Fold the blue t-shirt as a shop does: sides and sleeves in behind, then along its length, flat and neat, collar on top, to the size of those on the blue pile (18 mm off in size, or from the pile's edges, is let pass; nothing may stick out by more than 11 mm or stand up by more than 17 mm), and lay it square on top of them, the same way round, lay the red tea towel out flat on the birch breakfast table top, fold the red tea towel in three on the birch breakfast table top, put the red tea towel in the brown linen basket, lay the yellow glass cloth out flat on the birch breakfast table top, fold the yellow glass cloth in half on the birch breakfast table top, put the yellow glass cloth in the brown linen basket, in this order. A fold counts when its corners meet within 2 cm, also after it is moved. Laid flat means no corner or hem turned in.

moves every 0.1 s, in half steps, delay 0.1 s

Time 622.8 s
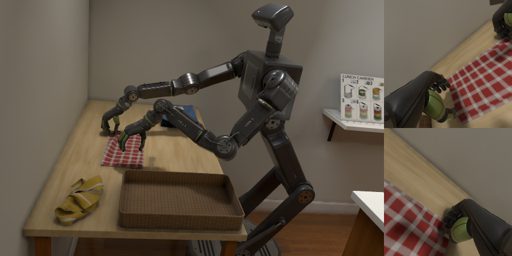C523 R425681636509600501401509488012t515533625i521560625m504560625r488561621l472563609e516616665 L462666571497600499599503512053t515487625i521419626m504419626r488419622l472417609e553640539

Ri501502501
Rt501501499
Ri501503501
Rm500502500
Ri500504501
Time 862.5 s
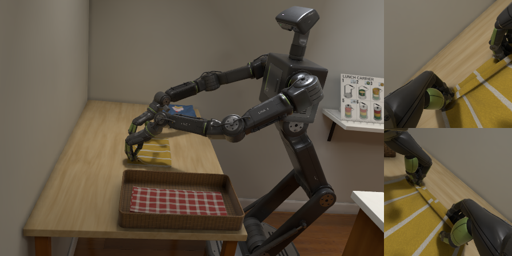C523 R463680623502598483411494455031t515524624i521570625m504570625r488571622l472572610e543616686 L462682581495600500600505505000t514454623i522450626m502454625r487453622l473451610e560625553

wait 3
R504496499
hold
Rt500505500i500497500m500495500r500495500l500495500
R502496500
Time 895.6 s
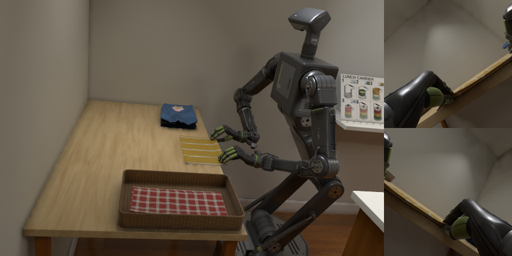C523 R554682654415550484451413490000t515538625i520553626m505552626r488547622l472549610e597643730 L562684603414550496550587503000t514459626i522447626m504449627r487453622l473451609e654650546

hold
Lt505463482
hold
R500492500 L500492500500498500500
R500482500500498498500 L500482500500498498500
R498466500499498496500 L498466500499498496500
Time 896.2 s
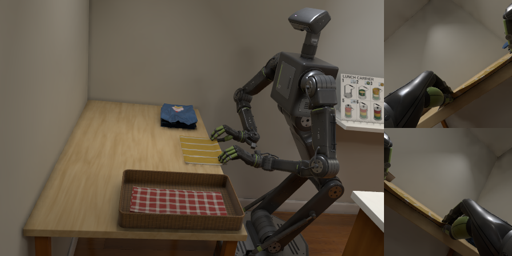C523 R554682654415550484451413490000t516538625i522552626m505552627r488547622l472549610e597643731 L562683603414550496550587503000t514457626i521446627m504448627r487453622l473451609e654650546

R496454501501498494500 L496452501499498494500
R488440498503498490500e479470523 L490440499501498490500
R481432497504500485500e473466522 L482432499502498486500
R475428496504500485500e475466520 L475428496502500484500
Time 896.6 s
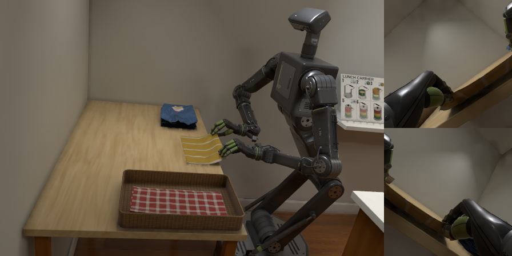C523 R553673654418554483447416489000t516538625i522552626m505552627r488547622l472549610e594638735 L561674603416555495554584503000t514457626i521446627m504448627r487453622l473451609e655649544

R469430496502502486500e476468518 L471428496500502486500
R465432497502502488500e473468512 L469432496500502486500m501513494
R461434496502502488500 L463434497500502486500e456500492
R457436496502502488500 L461436496500500488500e447500494
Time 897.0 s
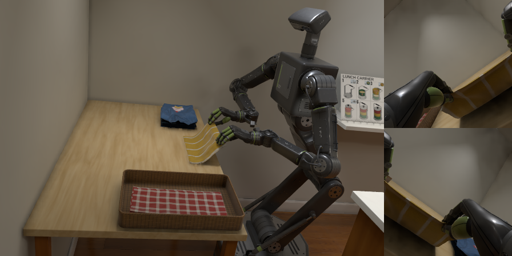C523 R548658653424564485438423487000t516538625i523552626m505552627r488547622l472549610e589631739 L555660602423564495564577504000t514457626i521446627m504448627r487453622l473451609e652648542

R453438495502502488500 L461438496502500488500
R451440495502500488500 L459442498502500488500
R449444495502498488500 L459444498500498488500
R447446496503496490500 L459446498500496488500
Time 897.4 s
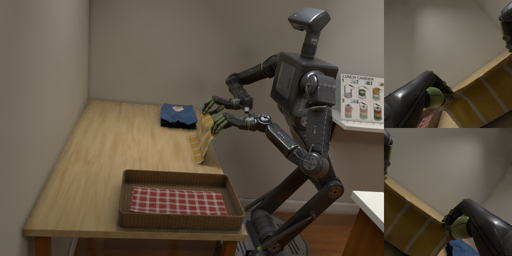C523 R538646652431571486430429486000t516538625i523552626m505552626r488547622l472549610e582624739 L546647601430571496571570504000t514457625i521446627m503448627r487453622l473451609e640648541

R445448496503496490500e470452504 L460448500501496490500
R443452496503494490500e473450506 L460452500501494490500
R439456497501492492500e477450507 L462456500501492492500
R437462497501488494500 L466460503501488492500
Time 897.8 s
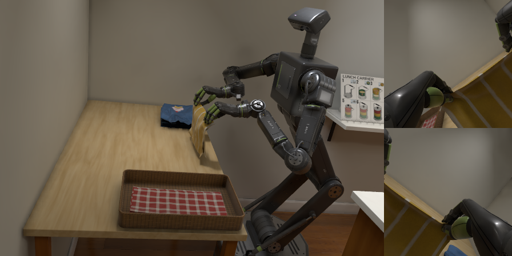C523 R526635651437577486425436482000t516538625i523552626m505552626r488547622l472549610e576614740 L537636601436577494576564506000t514457625i521446627m503448627r487453622l473451609e625648546

R435464499503484493500 L467464507501484492500e430496549
R434466502503482493500 L470466513501480494500e431494557
R434470504501478494500 L470470517501478496500e437492564
R434474504501476496500 L470472519501476496500
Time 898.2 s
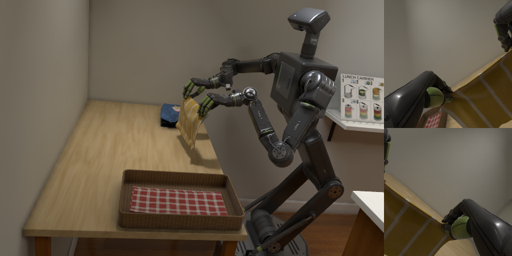C523 R514629651443580481424440474000t516538625i523552626m505552626r488547622l472549610e573604743 L530630602441580489579560514000t514457625i521446627m503448627r487453622l473451609e610647556

R434476504500474498500 L473476520502474498500
R434480504500474498500 L475480522500474498500
R434484506500474498500 L475482524500474500500
R438486503500474500500 L476484528500474500500
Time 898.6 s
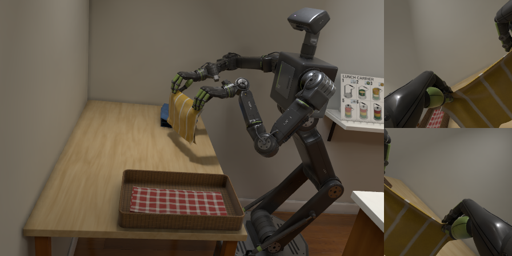C523 R497623651450582471429443459000t516538625i523552626m505552626r488547622l472549610e572596744 L523624607447582478576557531000t514457625i521446627m503448627r487453622l473451609e599645571

R444490504500476502500 L478486530500476500500
R452492505500480502500 L482488527500480502500e466474545
R462492504500482500500 L487492522500484502500e470474531
R474494502500486500500 L492494515500488500500e477476520
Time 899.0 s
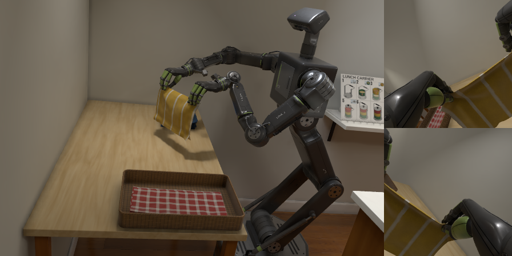C523 R485621652456582463438442447000t516538625i523552626m505552626r488547622l472549610e568587742 L518622613452582470570557543000t514457625i521445627m503449627r487453622l473451609e591640583

R482494501500492502500 L496496511500490500500e482480513
R492496501 L499498506e489488506
hold
R502498500
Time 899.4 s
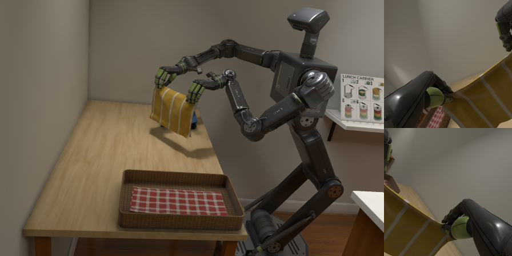C523 R480620652458582460442442443000t516538625i523552626m505552626r488547622l472549610e566577738 L516621615454582466566558548000t515457625i521445627m503449627r487453622l473451609e587636586

hold
hold
hold
R504498497
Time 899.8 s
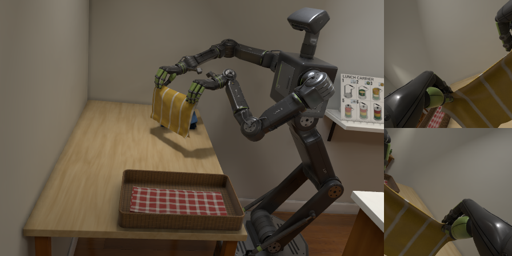C523 R480620653458582460442442443000t516538625i523552626m505552626r488547622l472549610e566577738 L516621616454582466566557548000t515457625i521445627m503449627r487453622l473451609e587636587

R505498495 L505496495
hold
hold
hold
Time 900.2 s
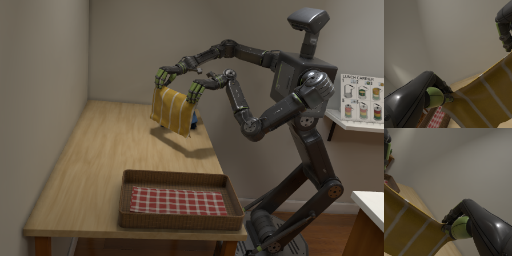C523 R480620652458582460442442443000t516538625i523552626m505552626r488547622l472549610e566578738 L517621615454582466566557548000t515457625i521445627m503449627r487453622l473451609e587636586

L502498498
R504496499500498500500
hold
R504496497500500500500
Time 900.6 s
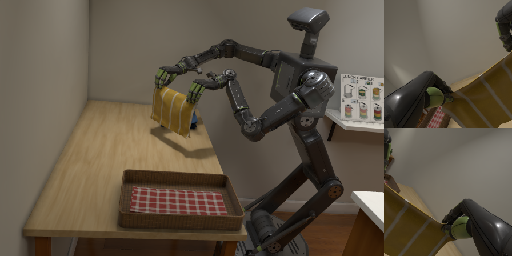C523 R480620652459582460442442443000t516538625i523552626m505552626r488547622l472549610e566577738 L517621615454582466566557548000t515457625i521445627m503449627r487453622l473451609e587636586

hold
R502498498
hold
hold
hold
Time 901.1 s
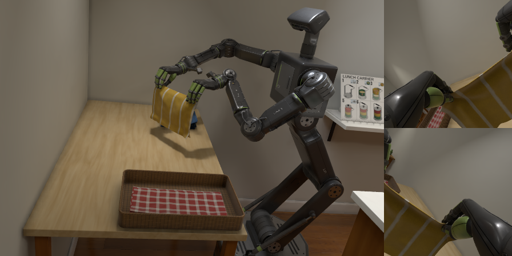C523 R480620652459582460442442443000t516538625i523552626m505552626r488547622l472549610e566577738 L517621615454582466566557548000t515457625i521445627m503449627r487453622l473451609e587636586

B501500502
B504500509
B508500519
B512501529
B517501539
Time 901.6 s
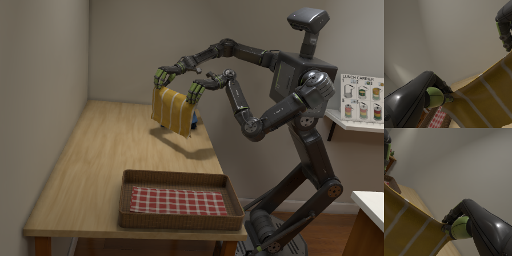C523 R479620648460582458443442441000t516538625i523552626m505552626r488547622l472549610e561577735 L516621612455582465565558550000t515457625i521445627m503449627r487453622l473451609e587636584

B521502549
B524502557
B527502564
B530502570
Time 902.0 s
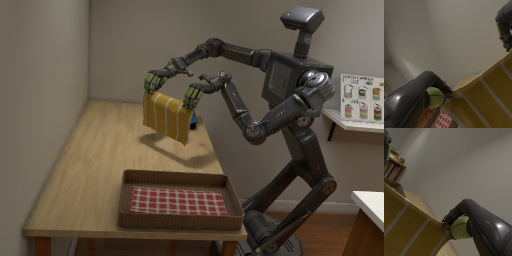C523 R471620622466582453452442434000t516538625i523552626m505552626r488547622l472549610e541577720 L513621591460582459557557559000t515457625i521445627m503449627r487453622l473451609e587636574

B532503575
B533504578
B534504581
B534504581
